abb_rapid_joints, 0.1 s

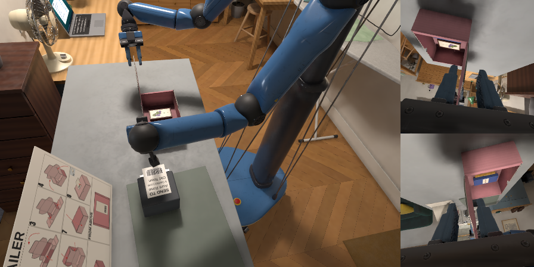R joints 18 30 65 47 -109 -99, 575 -217 189, -4 74 -67, -100 -4 2, 33. L joints 14 22 77 49 -105 -90, 561 166 188, 2 -74 -67, 100 4 -2, 34. Torso joints 831. Base. Camera 533 745 833, -18 -62 -76, -98 20 7
T_ROB_R: MoveAbsJ [18.2,29.7,65.5,46.9,-109.4,-99.4], vmax, fine, tool0;
T_ROB_R: g_MoveTo 33.1;
T_ROB_L: MoveAbsJ [13.7,22.1,77.3,48.8,-105.4,-89.8], vmax, fine, tool0;
T_ROB_L: g_MoveTo 34.0;
Set_torso [830.7];
Set_base [0.0,0.0,0.0];

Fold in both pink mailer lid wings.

T_ROB_R: MoveAbsJ [17.6,29.5,64.8,47.0,-108.3,-99.8], vmax, fine, tool0;
T_ROB_L: MoveAbsJ [13.0,21.8,76.7,48.6,-104.2,-89.9], vmax, fine, tool0;
Set_base [0.0,-0.2,0.0];
